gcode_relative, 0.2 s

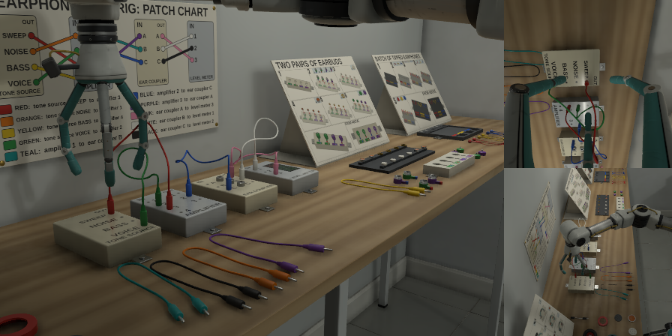R 766 -191 110, 0 0 -100, 84 -54 0, 99, tips 0 -57 200, 48 28 200, -48 28 200. Base. Camera 67 282 318, 62 -75 -25, -77 -64 0

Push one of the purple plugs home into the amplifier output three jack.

G91 G1 X0.0 Y0.2 Z4.9 A0.0 B0.0 C0.0 S99.0
